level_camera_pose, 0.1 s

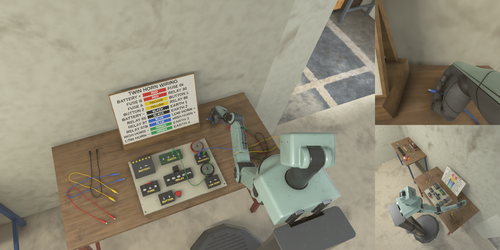R 191 1577 1104, -47 88 3, 5 0 100, 0, tips 23 42 128, 25 66 130, 8 52 86, -14 49 76. Base. Camera 1574, 2 83 56, 100 -3 0
R548894526453588503505500600000t500500500i500500500m500500500r500500500 B500500500

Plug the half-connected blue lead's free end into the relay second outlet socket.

Rt500505499i500495498m500500496r500500497
